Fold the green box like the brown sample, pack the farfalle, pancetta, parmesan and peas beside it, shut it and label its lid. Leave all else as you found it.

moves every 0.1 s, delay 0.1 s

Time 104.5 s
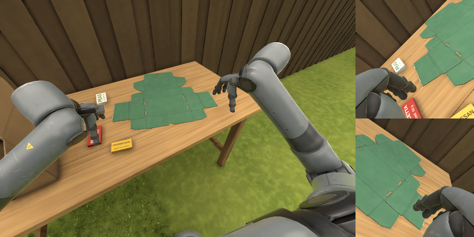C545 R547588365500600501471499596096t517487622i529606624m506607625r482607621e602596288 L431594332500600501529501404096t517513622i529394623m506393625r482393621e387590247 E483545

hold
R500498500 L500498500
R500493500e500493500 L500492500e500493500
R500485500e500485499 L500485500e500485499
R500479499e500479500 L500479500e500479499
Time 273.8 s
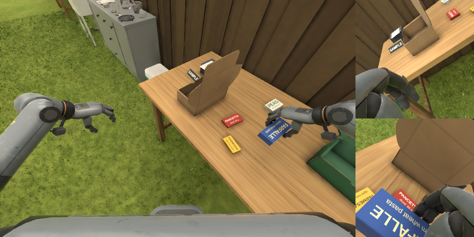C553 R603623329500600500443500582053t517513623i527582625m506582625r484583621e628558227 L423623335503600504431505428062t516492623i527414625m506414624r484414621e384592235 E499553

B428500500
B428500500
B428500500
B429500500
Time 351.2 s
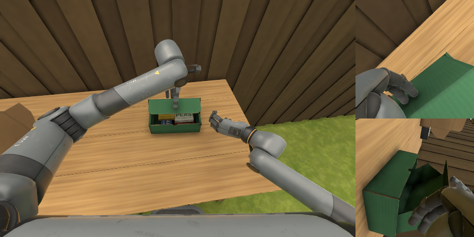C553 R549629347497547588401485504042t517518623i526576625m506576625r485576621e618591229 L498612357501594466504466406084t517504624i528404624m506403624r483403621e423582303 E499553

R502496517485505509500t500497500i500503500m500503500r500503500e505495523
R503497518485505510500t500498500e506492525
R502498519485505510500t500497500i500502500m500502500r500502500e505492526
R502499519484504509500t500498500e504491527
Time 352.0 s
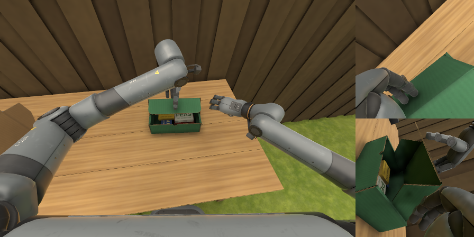C553 R550629362490580559411467530053t517512624i527581625m506581625r484582621e620586252 L498612358501594466504466406085t517504624i528403625m506403624r483403621e423582303 E499553

R495506526484507502500t500496500i500504500m500504500r500504500 Li500501500
R494508528484508502500t500495500i500504500m500504500r500504500
R493510529484508501500t500495500i500504500m500504500r500504500 Lm500501501
R492511529483508501500t500494500i501505500m500505500r500505500
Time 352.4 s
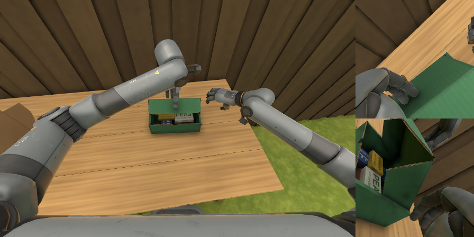C553 R548633374493592539416474548064t516507624i527587625m506587625r484587621e613590266 L498612358501594466504466406085t517504624i528403625m506403625r483403621e423582303 E499553

R491511529484508501500m500504500
R491511529484508501500t500494500i501506500m500506500r499506500
R490512527484507502500
R486512523485507502500t500495500i501505500m500506500r499506500
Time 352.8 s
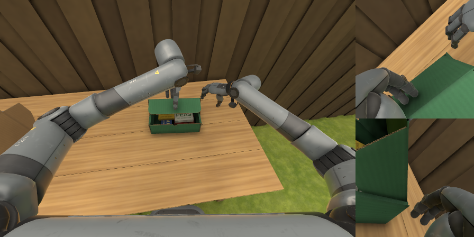C553 R544639385494599515423486562076t516500624i528593625m506593625r483593621e601591283 L498612358501594466504466406084t517504624i528403625m506403625r483403621e423582303 E499553

R478515515490505501500
R468520505496502500500m500502500r500502500
R468521495 Lm500500499
R478516487
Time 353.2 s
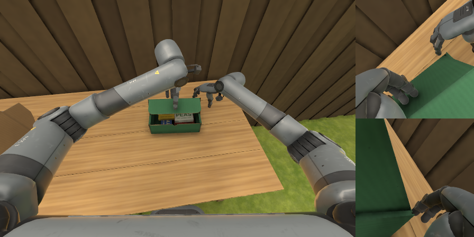C553 R531648387493600505426492567083t516497624i528596625m506597625r483597621e591593290 L498612357501594466504466406084t517504624i528404625m506403625r483403621e423582303 E499553

R489509486
R496503492
Li500499500
hold
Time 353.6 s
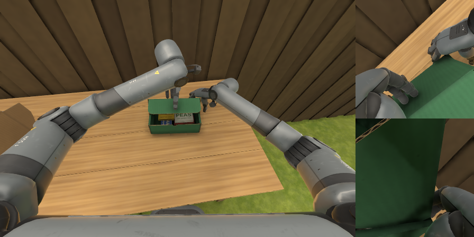C553 R529649385493600506426491567083t516497624i528596625m506597625r483597621e591595288 L498612357501594466504466406085t517504624i528403625m506403624r483403621e423582303 E499553

hold
L500503499507500500500t500499500i500501500m500501501r500502500
L500506498515500501500t500496501i500504501m500503501r500504500e487504493
Ri500500499 L500507496518500501500t500490501i500506501m500504500r500506500e485505491
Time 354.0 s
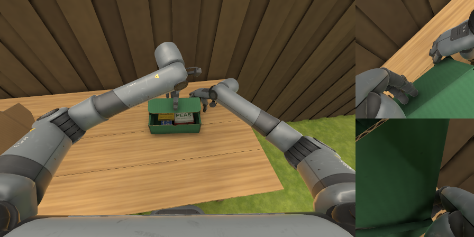C553 R529649384493600506426491567083t516497624i528596625m506597625r483597621e591595288 L498613358500597476504476403083t516503624i528404625m506404625r483405621e421583301 E499553

L500507497518500500500t500495501i500503501m500502500e486506490
L500508497518500500500t500497500i500502500m500501500
Ri500501500 L500508497518500501500t500498500i500502500m500501500r500502500
L499509497518500501500
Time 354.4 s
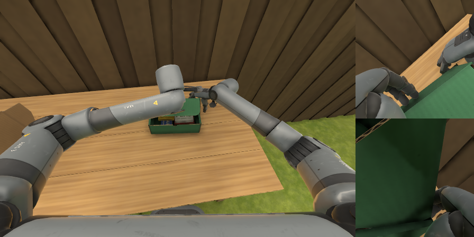C553 R529649384493600506426491567083t516497624i528596624m506597625r483597621e591595288 L498616357500600502504502400075t516499625i528408626m506406625r484409621e416586297 E499553

L500509497518500501500t500498500m500502500
L500509497518500501500t501497500i500501500r500501500
Ri500499501 L499510498518500501500r500501500
L500510498518501501500i500501500m500501500r500502500
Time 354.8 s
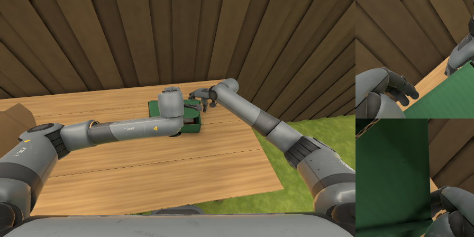C553 R529649385493600506426491567083t516497624i528597624m506597625r483597621e591595288 L498619357498596528504528404072t517497624i528409626m506408625r484411621e413589293 E499553

L500510499518501501500t500497500i500502500m500502500e495506493
L500511499518500501500r500502500e497506494
Ri500498500 L499511499519500500500t500497500m500502500e499507493
L500511499519500500500t500497500i500502500m500502500r500502500e500508493
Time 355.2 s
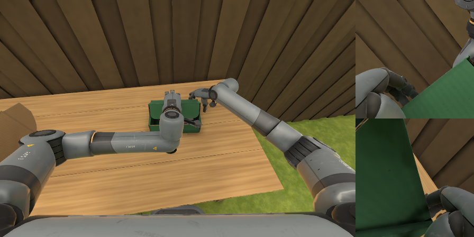C553 R529649385493600506426491567083t516497624i528597625m506597625r483597621e591595288 L498623357498583555504555417069t517495624i527411626m506410625r484413621e411592290 E499553

L499511499517500501500r500502500e502508495
L500507500511500501500t500497500i500502500m500502500r500502500
L500504501t500497500i500502500m500502500r500502500
Lt501497500r500502500
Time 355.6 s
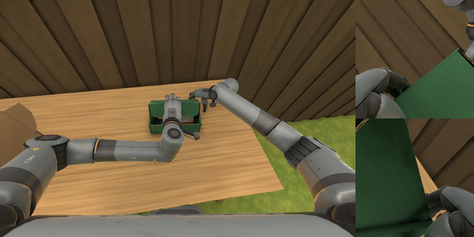C553 R529649385493600506426491567083t516497624i528596625m506597625r483597621e591595288 L498625357497576565503565424064t516493624i527413625m506412625r484415621e412594289 E499553

Lt501497500i500502500m500502500r500502500
L500502500t501496500m500502500r500501500
L500508496502500500500i500503500m500502500
L500515491503500500500m500502500
L500515489499500500500t500496500
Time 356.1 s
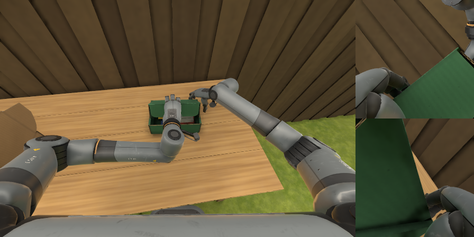C553 R529649385493600506426491567083t516497624i528596625m506597625r483597621e591595288 L498628355497574567503567426062t517492624i527414625m506413625r484415621e412596288 E499553

L500512489494500500500t500497500r500501500
L500508488488500499500t500499500i500501500m500501500
L500504488484500499500t500501500i500499500m500499500r500499500e496498499
L501502488483500499500t500502500m500499500r500498500e497497501
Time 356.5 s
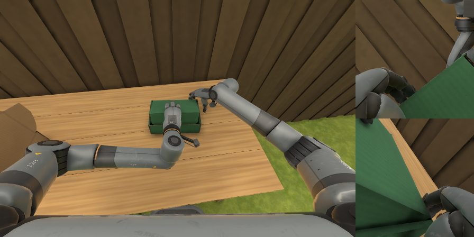C553 R529649384493600506426491567083t516497624i528596625m506597625r483597621e591595288 L498631350498584555504555416063t517492624i527412625m506412625r484415621e411597286 E499553

L501503488483500499500t500501500i500501500m500501500r500499500e499498501
Ri500501500 L501504489484500499500t500501500i500501500m500501500
L501507491485500500500t500504500i500499500m500498500r500497500
L500510493487500500500t500510500i501491500m500490500r499489500
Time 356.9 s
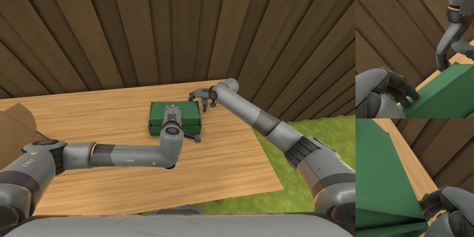C553 R529649384493600506426491567083t516497624i528597625m506597625r483597621e591595288 L498634345498594534504534406068t517494624i527411625m506409625r484413621e411596286 E499553

L500513493489500499500t500504500i501494500m500496500r500495500
L500515494490500499500t500507499i501490499m500492499r499492500
L500515495491500500500t500510499i501487497m500489499r499491500
L500509497494500500500t500513498i501489498m500486499r499490500
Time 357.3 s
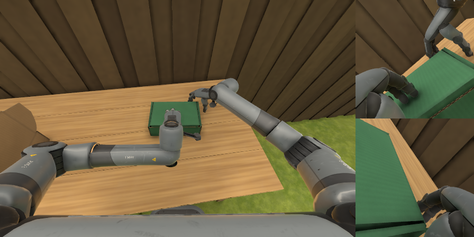C553 R529649385493600506426491567083t516497624i528597625m506597625r483597621e591595288 L499639342499598521504521402085t516501624i528400625m506400624r483404621e411598285 E499553

Li500496499m500488499r499492500
Lt501504499m500492500
hold
Lm500500501
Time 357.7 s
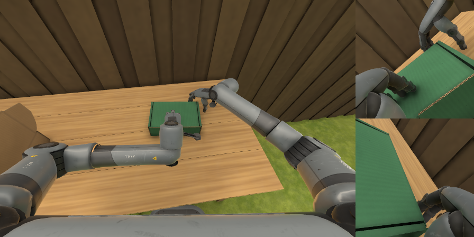C553 R529649385493600506426491567083t516497624i528597625m506597625r483597621e591595288 L499640341499598517504518402096t517512622i529393623m506386623r482394621e411598285 E499553

L500503501i500501500m500503501
L500506501m500504501
Lm500505501
Lm500507501
